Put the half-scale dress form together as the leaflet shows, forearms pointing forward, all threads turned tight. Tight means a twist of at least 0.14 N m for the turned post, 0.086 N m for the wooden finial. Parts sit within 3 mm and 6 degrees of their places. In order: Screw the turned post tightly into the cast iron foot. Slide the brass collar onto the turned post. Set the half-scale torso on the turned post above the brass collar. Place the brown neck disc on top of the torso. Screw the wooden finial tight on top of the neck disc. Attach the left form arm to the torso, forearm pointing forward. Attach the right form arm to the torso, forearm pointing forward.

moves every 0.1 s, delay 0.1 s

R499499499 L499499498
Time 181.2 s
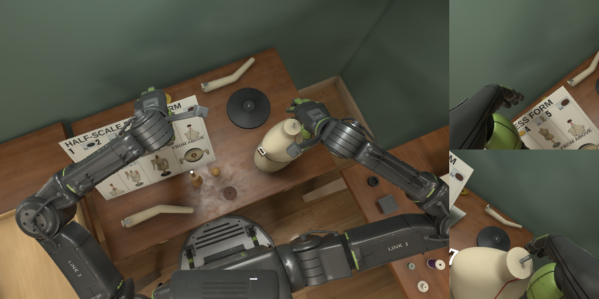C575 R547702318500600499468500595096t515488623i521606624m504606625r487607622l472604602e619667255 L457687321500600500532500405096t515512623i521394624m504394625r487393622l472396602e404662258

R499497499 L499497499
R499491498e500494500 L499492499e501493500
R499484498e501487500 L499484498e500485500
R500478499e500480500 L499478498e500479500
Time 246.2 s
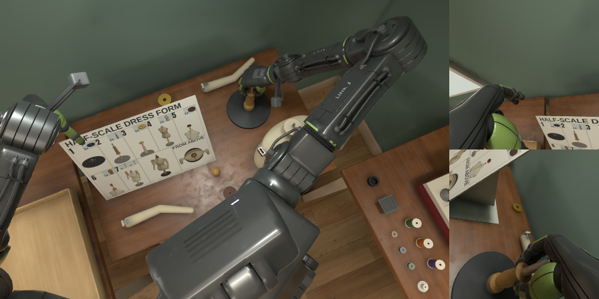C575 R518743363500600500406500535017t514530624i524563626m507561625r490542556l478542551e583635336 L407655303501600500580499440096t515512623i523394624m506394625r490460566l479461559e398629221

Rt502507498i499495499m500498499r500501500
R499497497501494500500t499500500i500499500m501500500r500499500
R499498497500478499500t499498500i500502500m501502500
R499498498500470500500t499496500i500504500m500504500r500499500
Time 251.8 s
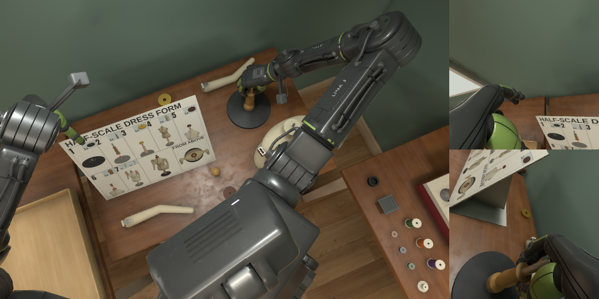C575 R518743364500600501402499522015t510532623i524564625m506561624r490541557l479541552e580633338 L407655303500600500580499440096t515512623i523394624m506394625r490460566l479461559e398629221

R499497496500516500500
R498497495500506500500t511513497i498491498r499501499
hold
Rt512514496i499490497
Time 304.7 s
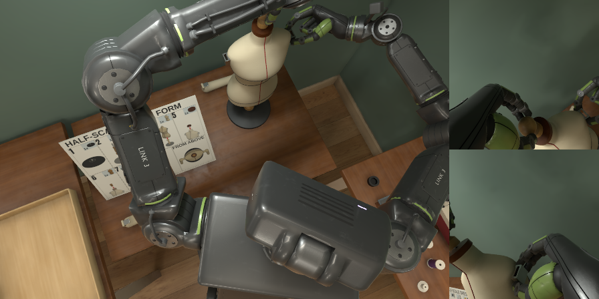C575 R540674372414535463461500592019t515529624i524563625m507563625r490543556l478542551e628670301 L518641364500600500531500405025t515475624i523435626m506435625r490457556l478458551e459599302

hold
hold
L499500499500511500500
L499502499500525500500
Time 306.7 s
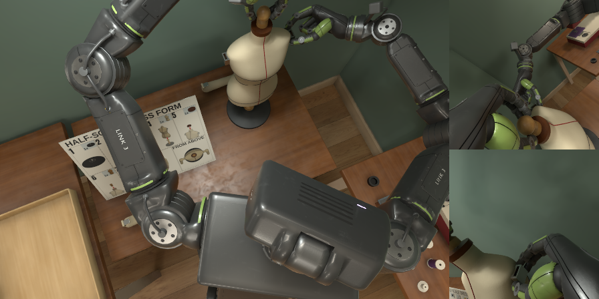C575 R540674372414535464461500592019t515529624i524563625m507563625r490543556l478542551e628670301 L517642364499600500406499465032t515478625i523432626m507430626r490457556l478458551e439622317

L501498498501445500500t500499500i500499500m500499500r500502507l501502506
L502499499500445500500m500501500r500500504e523464479
L501499499500443500500r500500504l500500503
L500498499501443500500t500495500i500505500m500504500r500501504l500500503
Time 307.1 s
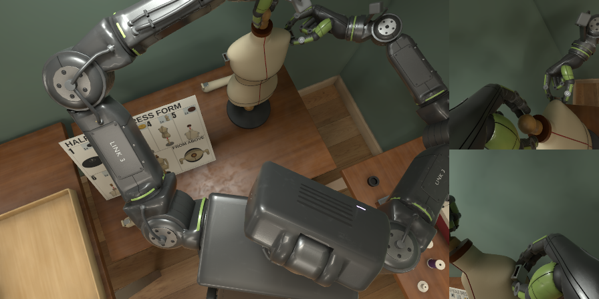C575 R540674372414535463461500592019t515529624i524563625m507563625r490543556l478542551e628670301 L517642364500600499463499407035t515478625i523428626m507428626r490459562l479460557e442608306

L500499499501442500500t500494500i500506500m500506500r500501503e554478489
L500499499501442500500i500506500m500506500
L500499498501452500500t500499499i500502499m500501499
L500499498500465500500t501495499i500503499m500501499r500500499l501500499
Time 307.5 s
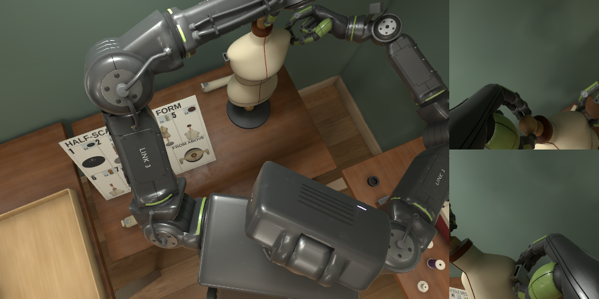C575 R540674372414534463461500592019t515529624i524563625m507563625r490543556l478542551e628670301 L517642364501600500547500412026t515475625i524433626m507434626r490460566l478461560e463598301

L499499498500489500500t502490497i499504498m500503498r500500497l500500497e515500501
L498499498500514500500t502488497i499506498m500504498l501500497
L497498498499536500500r500500497
L497498498499550500500i499507499m500504499r500500497l501499498e450508504
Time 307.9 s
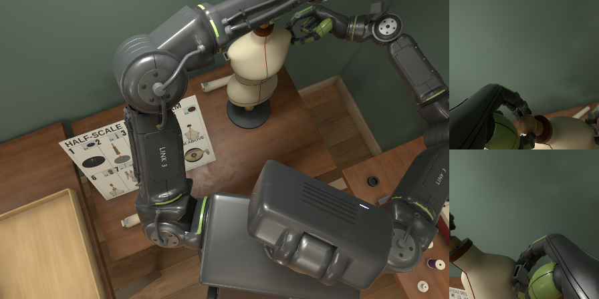C575 R540674372414534463461500592019t515529624i524563625m507563625r490543556l478542551e628670301 L518642364500600500563500422024t515473624i524433625m507434624r490460564l479460557e469597301

L498498499500556500500l500500498
L500498499500558499500t500490498r500500497l500500498e450524513
L500498499500557499500r500500497l500500498
L500498498500556500500
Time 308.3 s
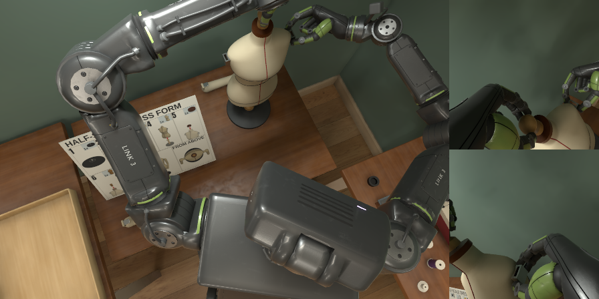C575 R540674372414535464461500592019t515528624i524563625m507563625r490543556l478542551e628670301 L517642364500600499487499401024t515473624i523433626m507435625r490460561l479460555e447604304

L500498498500555500500r500499498l500499498e482535522
L499498499500555500500
L499498498500556500500
L500498498500557500500r500499499l500499499e524525526
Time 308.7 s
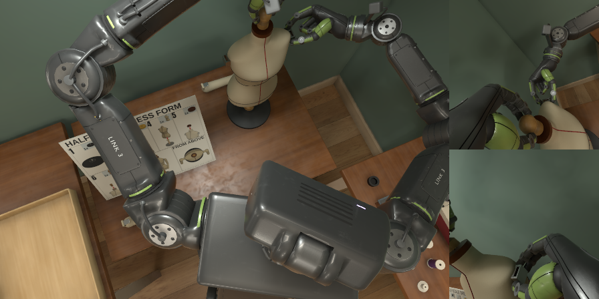C575 R539674372414535463461500592019t515528624i524563625m507563625r490543556l478542551e628670301 L517642364500600500418500443024t515473624i523433626m507435625r490459558l478459552e437618313

L501499498500551500500
L501499498501539500500
L500498497501517500500t500495499i500503499m500502499
L499498497500491501500t500501500i500499500m500499500r500501500
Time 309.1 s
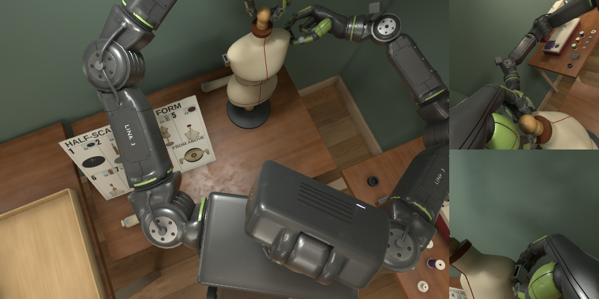C575 R540674372414534463461500592019t515528624i524563625m507563625r490543556l478542551e628670301 L517642364501600500401501512024t515473624i523433626m507435625r490459557l478458552e448627322

L498498498500468501500t500503500i500498500m500498500e478489487
L498499498500452500500t501504500i500496500m500496500
L498499498501444500500t501503500
L500499499501443500500l500501501e490470474
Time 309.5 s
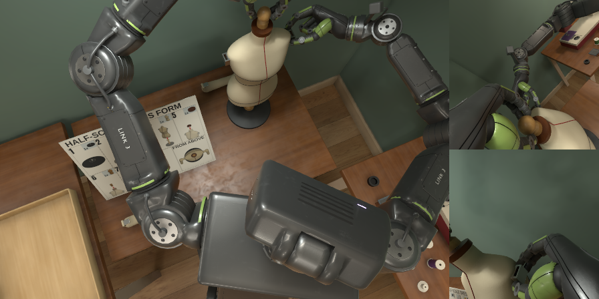C575 R540674372414535463461500592019t515528624i524563625m507563625r490543556l478542551e628670301 L517642364500600499404500474030t515476624i524431626m507431625r491459557l478458551e440623317

L501499499501444500500
L502499499501445500500i500499500r500500502l500500501
L501499500501444499500m500499500l501501504e530465480
L500500499501443500500i500500499r500499505l500501503
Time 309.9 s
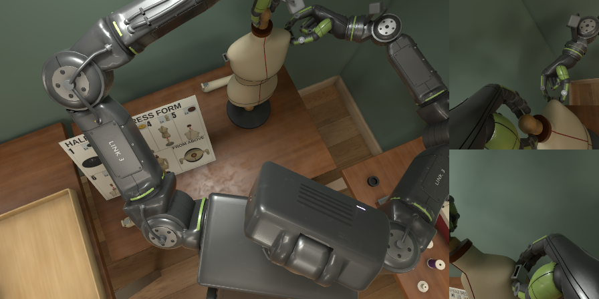C575 R540674372414535463461500592019t515528624i524563625m507563625r490543556l478542551e628670301 L517642363500600499456499410033t515478624i524428626m507430625r491460558l478459552e440609307

L500499499500442500500t500495500i500506499m500504500r499500508l501502506
L500499499500442500500i500505500
L500499499501447500500t500495500m500505500
L500499498501459500500t500501500i500504500m500504500
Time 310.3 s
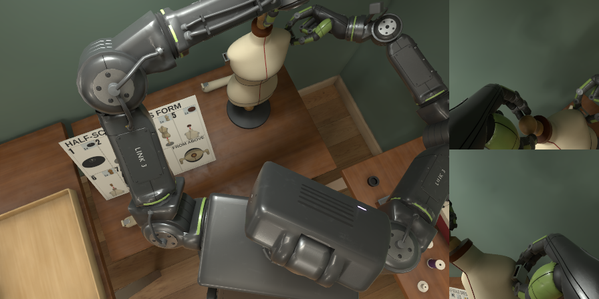C575 R540674372414535463461500592019t515528624i524563625m507563625r490543556l478542551e628670301 L517642364501600499539499408028t515475624i524432625m507432625r490460565l479461559e460599302

L499500498500479500500t501496499i500501499m500501499
L498500498499504500500t501491498i499503499m499502499r500500497l500499498
L497500498499528500500t502486497i499503499m499502499l501500497
L497499499500545500500t501489497i499505499m500504499r500500497l501500497
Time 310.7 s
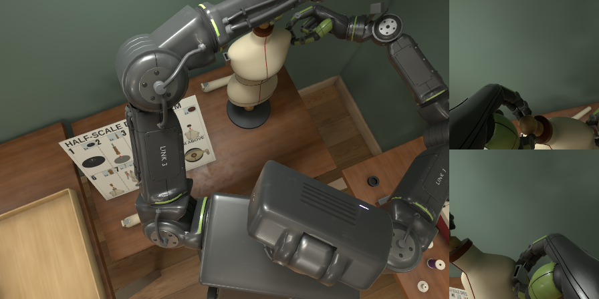C575 R540674372414534463461500592019t515528624i524563625m507563625r490543556l478542551e628670301 L518642364500600500566500425025t515474624i524433625m506434625r490460566l479461559e470598302

L498499499500555500500i499506499m500505499r500500497l501499497
L499499499500558500500i499507499r500500497l501500498e449522511
L500498499500557500500r500500497l500500498
L500498498500556500500r500499497l500500498
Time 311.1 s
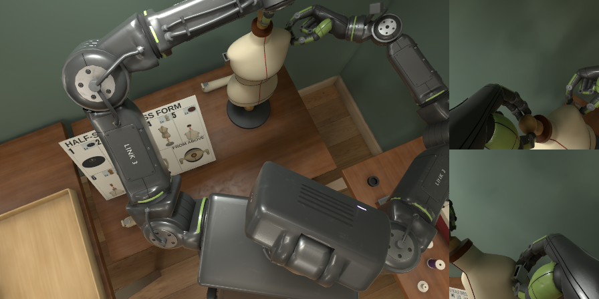C575 R540674372414535464461500592019t515528624i524563625m507563625r490543556l478542551e628670301 L517642364500600500496500400024t515473624i523433625m506435625r490460561l479460555e448604305

L500499498499556500500e477535520
L499499499499555500500t500489498r500499497l500499498
L500498499500555500500
L500499498500557500500e518526525
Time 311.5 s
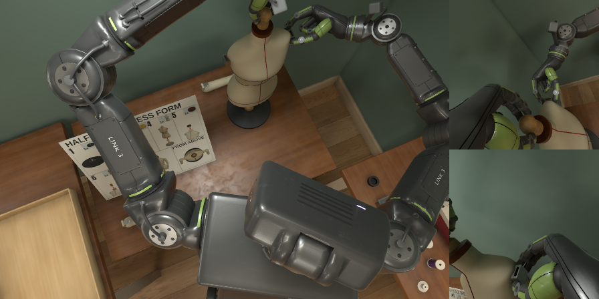C575 R540674372414535463461500592019t515528624i524563625m507563625r490543556l478542551e628670301 L517642364500600499423500436024t515473624i523433626m506435625r490459558l479460553e437618313

L500499498500554500500t500493498i500504499m500502499
L500499498500544500500t500499500i500501500m500501500r500500501
L501499498501531500500t500502500i500499500m500499500l500500501
L500499497501515500500t500504500i500497500m500497500
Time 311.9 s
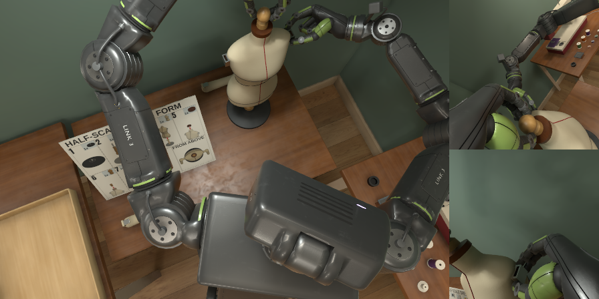C575 R539674372414535463461500592019t515528624i524563625m507563625r490543556l478542551e628670301 L517642364500600500400501507025t515473624i524433626m506434625r490459557l478459552e447627323

Li500496500m500496500
hold
hold
L500500499500488500500m500499500r500500502l501501502
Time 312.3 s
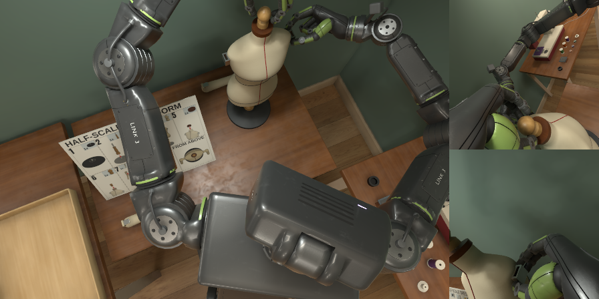C575 R540674372414535464461500592019t515528624i524563625m507563625r490543556l478542551e628670301 L517642364501600500402501521033t515477624i524429626m506430625r490459558l478459553e450628324

L500500499500474500500m500499500r500500504l501502503e480493491
L499499499500459500500r500501503l501502503
L498498498500448500500r500500502l501501503
L499498498501445500500r500500502l500500502e482474476
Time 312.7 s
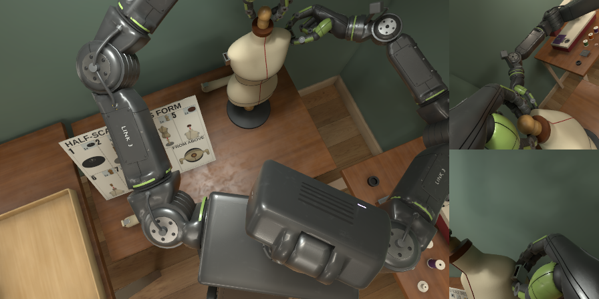C575 R540674372414534463461500592019t515528624i524563625m507563625r490543556l478542551e628670301 L517642364500600500401500484034t515477624i524428626m506429625r490459561l479461556e442625320

L500498498501444500500i500501500r500500502
L501498499500445499500r500500502l500500502
L502499499500445499500r500500502e522467481
L502499499500444499500r500500502
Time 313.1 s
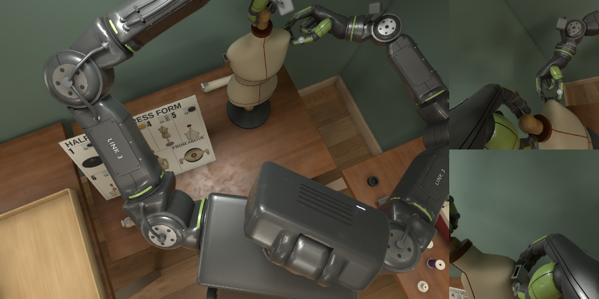C575 R540674372414535463461500592019t515528624i524563625m507563625r490543556l478542551e628670301 L517642364500600500445500417033t515477624i524429626m506429625r490459564l479462558e438613310

L501499499501442500500t500497500i500505500m500504500l500499501e545470486
L500499499500442500500t500495500i500506500m500505500
L500499498500443500500i500507500m500505500e558485494
L500499498500452500500t501499500i500502500m500501500
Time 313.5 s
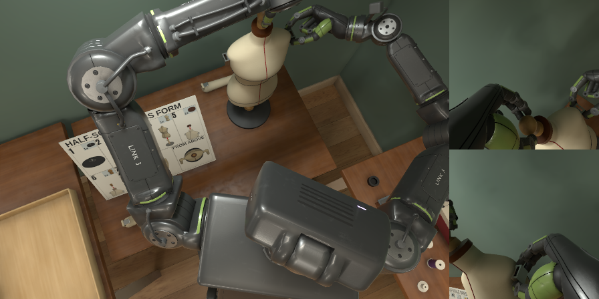C575 R540674372414535463461500592019t515528624i524563625m507563625r490543556l478542551e628670301 L517642364501600500527500404028t514475624i524433626m506432625r490459566l479461559e456600303

L500499498500465500500t502495499i499503499m500501499r500500499l500500499
L499499498500489500500t502490498i499505498m500503498r500500497l501500497
L498499498500514500500t502489497i499506498m500504498
L497499498500536500500r500500497l501499497e465501500
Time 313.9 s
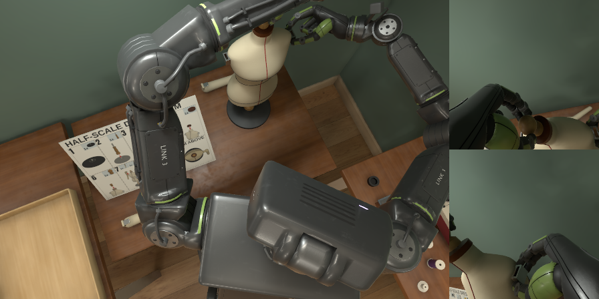C575 R540675372414534463461500592019t515528624i524563625m507563625r490543556l478542551e628670301 L518642364500600500569500428025t515474624i524434626m506434625r490459565l479461558e471599303

L498498498500550500500t501489497i499508498m500504499r500500497
L499498498499557500500t500491498l500500498e447517508
L499498499499558500500t500492498i499507498m500503499r500500497l500500498
Rt502513497m499491497 L500498499500557500500t500490498i499507498m500503499l500500498
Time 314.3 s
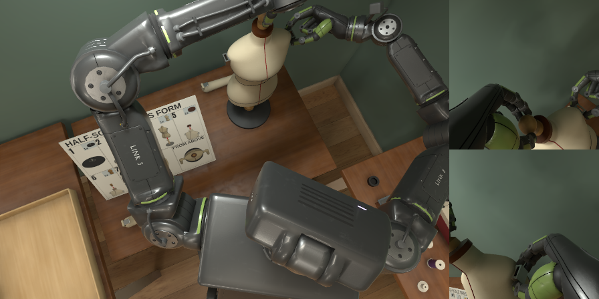C575 R540674372414535464461500592019t515528624i524563625m507563625r490543556l478542551e628670301 L517642363500600499509499400024t515473624i524434626m506435624r490459561l479460555e452602304

L500498499500556499500t501489497i499508498m500504499r500499497l500499498e469533518
L499498499500555499500l500499498
L499498498500555500500r499499498l500499498
L500498498500556500500
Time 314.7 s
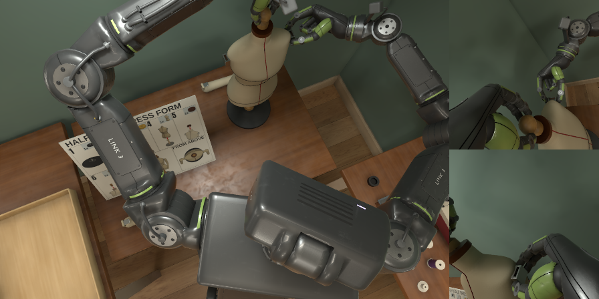C575 R540674372414535463461500592019t515528625i523562625m506562626r490543556l478542551e628670301 L517642364500600500432500427024t515474624i524434626m506435625r490459558l479459552e437616311

L501498498500557500500e525523525
L501498498500550500500t501489498r500499499l500499499
L500498497500540500500i499507498
L500498497500517500500t500495499i499504499m500502499
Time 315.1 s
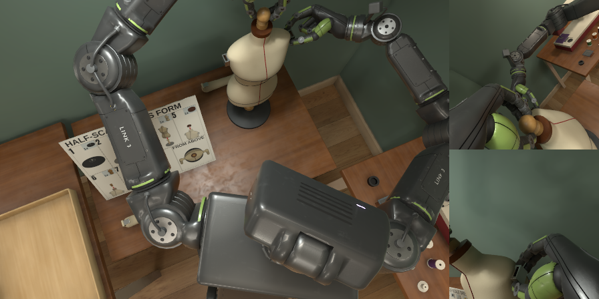C575 R539674372414535463461500592020t516528625i524562625m506562626r490543556l478542551e628670301 L517642364500600500400500499024t515473624i524434626m506435625r490458556l478458551e445627321

L499499498501491500500t500501500i500499500m500499500r500501501l500501501
L498498498501467501500t500503500i500498500m500498500e477490487
L498498498500451501500t501504500i500496500m500496500
L499499498500445500500e477476476
